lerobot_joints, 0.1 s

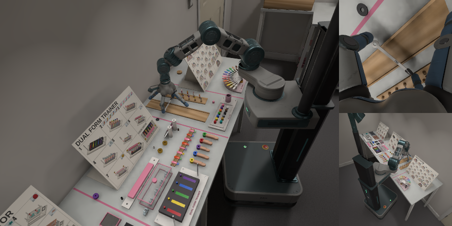R joints 56 -68 51 78 0 51 118, 617 -42 819, 0 0 -100, -28 -96 0, 132, tips 0 -75 157, 122 0 140, 0 76 157, -122 0 140. Torso joints 581. Base. Camera 405 1003 1721, 15 -72 -68, -99 -11 -10
{"j1.pos": 56.0, "j2.pos": -67.6, "j3.pos": 50.7, "j4.pos": 77.7, "j5.pos": -0.2, "j6.pos": 51.4, "j7.pos": 118.1, "grip.pos": 82, "thumb_x.pos": 0.0, "thumb_y.pos": -74.6, "thumb_z.pos": 157.1, "index_x.pos": 121.9, "index_y.pos": 0.0, "index_z.pos": 140.1, "middle_x.pos": 0.0, "middle_y.pos": 75.9, "middle_z.pos": 157.2, "ring_x.pos": -122.1, "ring_y.pos": 0.0, "ring_z.pos": 139.9, "t1.pos": 581.3, "forward.pos": 0.0, "left.pos": 0.0, "turn_left.pos": 0.0}

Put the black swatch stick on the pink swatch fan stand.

{"j1.pos": 59.6, "j2.pos": -72.1, "j3.pos": 43.3, "j4.pos": 82.6, "j5.pos": 0.0, "j6.pos": 54.1, "j7.pos": 117.3, "grip.pos": 80, "thumb_x.pos": 0.0, "thumb_y.pos": -73.9, "thumb_z.pos": 157.3, "index_x.pos": 121.9, "index_y.pos": 0.0, "index_z.pos": 140.3, "middle_x.pos": 0.0, "middle_y.pos": 74.7, "middle_z.pos": 157.5, "ring_x.pos": -122.6, "ring_y.pos": 0.0, "ring_z.pos": 139.6, "t1.pos": 581.0, "forward.pos": 0.0, "left.pos": 0.0, "turn_left.pos": 0.0}
